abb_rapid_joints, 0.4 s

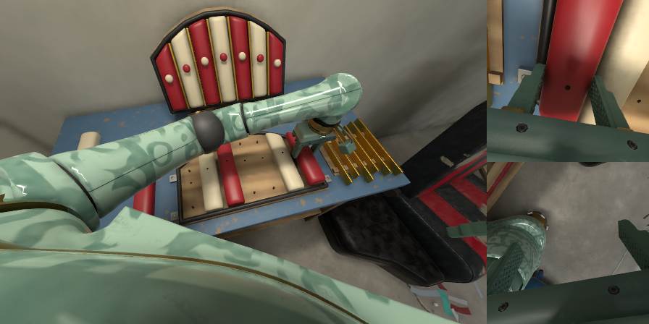R joints 27 110 -36 125 -105 76 4, 333 -459 105, 1 -1 -100, -1 -100 1, 110. L joints 71 -8 -65 72 101 -134 -31, 486 -80 50, 0 1 -100, -52 86 0, 51. Torso joints 267. Base. Head 17 60. Camera 160 20 478, 47 15 -87, 30 -95 0
T_ROB_R: MoveAbsJ [27.5,110.3,-35.9,125.4,-105.4,75.9,3.9], vmax, fine, tool0;
T_ROB_R: g_MoveTo 110.0;
T_ROB_L: MoveAbsJ [71.2,-8.1,-64.6,72.0,100.9,-133.8,-31.4], vmax, fine, tool0;
T_ROB_L: g_MoveTo 51.4;
Set_torso [266.7];
Set_base [0.0,0.0,0.0];
Set_head [17.3,60.2];

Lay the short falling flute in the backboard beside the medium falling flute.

T_ROB_L: MoveAbsJ [71.0,-7.7,-64.6,72.3,101.1,-133.8,-31.4], vmax, fine, tool0;
T_ROB_L: g_MoveTo 41.3;
